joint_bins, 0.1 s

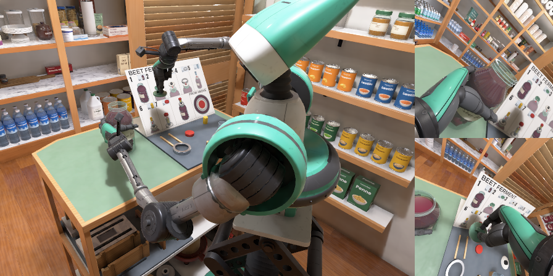R joints 126 60 -108 112 -109 96 -87, 499 -288 250, -1 0 -100, 70 -72 -1, 1, tips 15 36 125, 16 58 126, 7 45 63, -11 43 56, -22 42 51. L joints 41 1 -41 72 51 -20 55, 610 -173 123, 8 -98 -18, -100 -8 -1, 96, tips 15 10 124, 21 -117 116, 4 -112 122, -13 -113 118, -28 -109 99. Torso joints 280. Base. Camera -12 646 652, 27 -82 -51, -94 -34 6

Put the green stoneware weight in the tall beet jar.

125 118 131 117 130 119 116 0 128 128 128 128 128 128 128 128 128 128 128 128 128 128 128 128 128 128 128 128 128 128 250 128 128 128 128 128 128 128 128 128 128 128 128 128 128 128 128 128 128 128
